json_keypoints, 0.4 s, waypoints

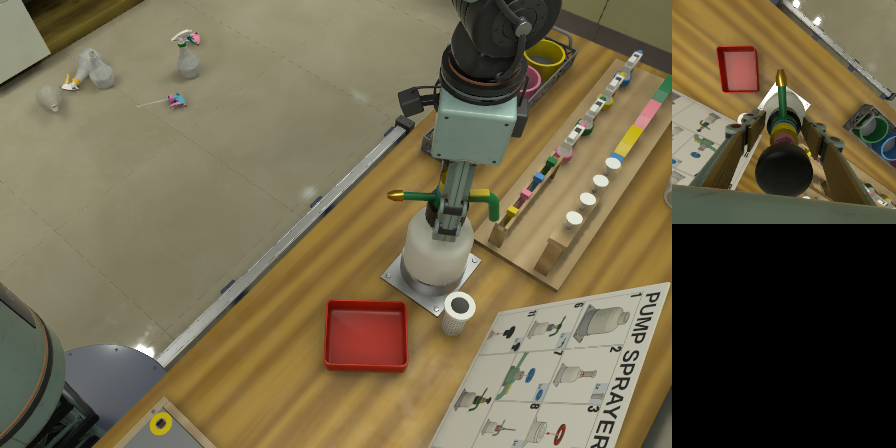R 633 -496 954, 0 0 -100, 88 47 0, 73. Base. Camera 179 -669 1597, 42 36 -83, 63 -78 -2
{"arm": {"points": [632.8, -495.5, 1073.5, 592.2, -517.7, 953.5, 674.1, -474.1, 953.6]}, "base": [0.0, 0.0, 0.000]}

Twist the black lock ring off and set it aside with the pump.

{"arm": {"points": [633.5, -495.6, 1130.4, 589.4, -511.7, 1010.6, 676.7, -480.1, 1010.2]}}
